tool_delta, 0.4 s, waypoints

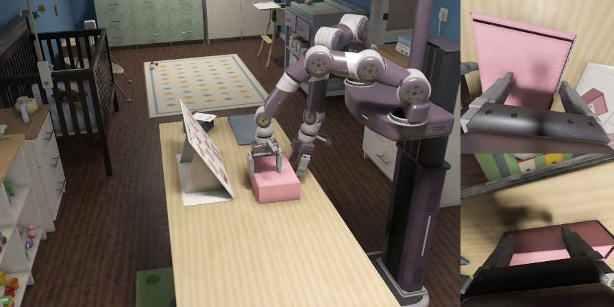R 226 896 1582, -26 96 4, 14 7 -99, 94. L 99 876 1515, 2 100 0, -99 2 -15, 94. Base. Camera 961, -2 47 89, 100 4 0

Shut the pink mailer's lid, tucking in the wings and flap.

R501474464508497489439 L502507472499499496484 B500500500
